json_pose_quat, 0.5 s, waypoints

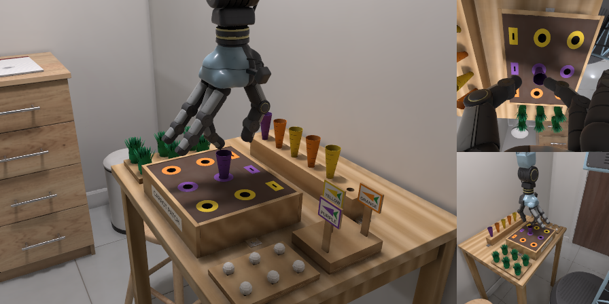R 462 227 156, 0 0 -100, -98 -21 0, 40, tips 0 -33 176, 30 122 160, 0 30 178, -30 122 160. Camera 217 -503 472, 28 87 -42, 95 -31 0
{"arm": {"position": [0.462, 0.227, 0.156], "rotation": [0.001, -0.779, 0.627, -0.002], "gripper": 0.040, "thumb": [0.000, -0.033, 0.176], "index": [0.030, 0.122, 0.160], "middle": [0.000, 0.030, 0.178], "ring": [-0.030, 0.122, 0.160]}}

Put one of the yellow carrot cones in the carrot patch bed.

{"arm": {"position": [0.661, 0.185, 0.158], "rotation": [0.000, -0.779, 0.627, 0.002], "index": [0.030, 0.126, 0.156], "middle": [0.000, 0.031, 0.178], "ring": [-0.030, 0.126, 0.156]}}
